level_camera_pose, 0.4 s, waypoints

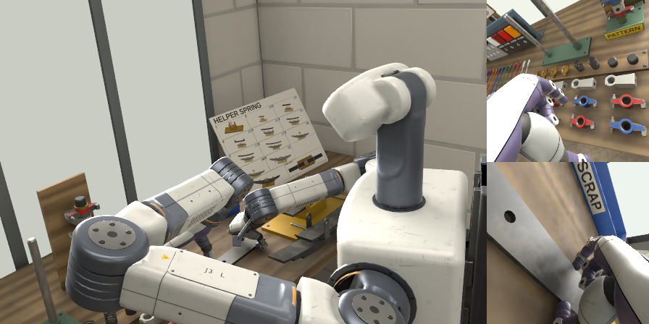R -49 800 1326, 26 91 33, -77 -1 64, 27, tips 15 18 107, 16 78 107, 6 43 69, -10 40 61, -20 39 56. L -165 596 912, 0 100 0, 99 0 -12, 52, tips 15 -1 124, 15 -92 125, 6 -43 74, -10 -40 66, -21 -39 60. Base. Camera 1598, -3 38 92, 100 9 0
R488700582526591533423499564027t500500500i500500500m500500500r500500500l500500500 L459649478500600500599500488052t500500500i500500500m500500500r500500500l500500500 B500500500

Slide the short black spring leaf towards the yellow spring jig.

R488700581527591532423500564012t503516496i503483494m500500495r500501495l500501497 L459649478500600500599499488052
